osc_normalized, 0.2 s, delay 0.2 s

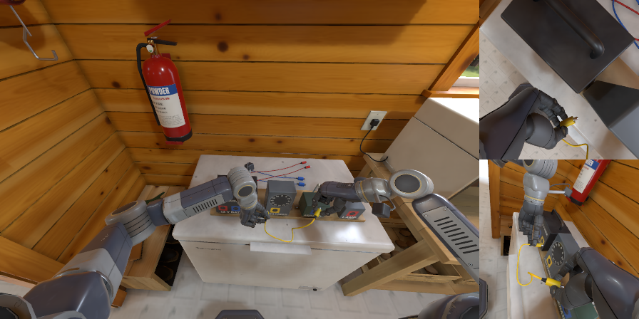R 410 -265 197, -9 19 -98, 69 72 7, 2, tips 16 35 124, 16 59 125, 7 45 62, -10 43 56, -22 42 51. L 428 -94 117, -9 -76 -65, -16 -63 76, 6, tips 15 -35 124, 25 -57 126, 5 -56 124, -10 -43 55, -22 -42 51. Base. Head 0 42. Camera 117 -2 688, 74 0 -67, 0 -100 0

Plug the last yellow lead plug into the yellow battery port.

[-0.018, -0.090, -0.094, -0.019, 0.000, 0.080, 1.00, 0.000, 0.000, 0.000, 0.000, 0.000, 0.000, 0.000, 0.000, 0.000, 0.000, 0.000, 0.000, 0.000, 0.000, 0.000, 0.021, -0.107, -0.116, -0.036, 0.065, 0.130, 1.00, 0.000, 0.000, 0.000, 0.000, 0.000, 0.000, 0.000, 0.000, 0.000, 0.000, 0.000, 0.000, 0.000, 0.000, 0.000, 0.000, 0.000, 0.000, 0.000, 0.000]
